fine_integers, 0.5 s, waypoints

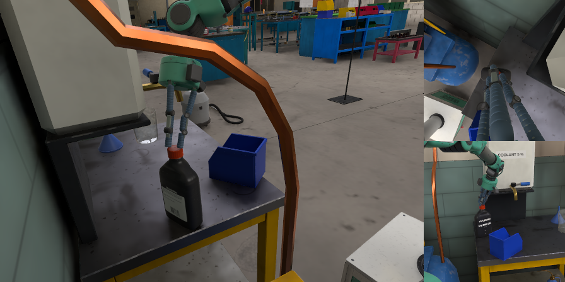R 444 860 997, -26 38 -89, 45 86 23, 24. Camera -114 1099 1277, 76 -48 -43, -56 -83 -6
44356,85979,99730,-5956,-26891,-4551,2362

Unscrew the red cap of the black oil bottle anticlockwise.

44417,85945,99994,-4329,-27074,-4144,2404
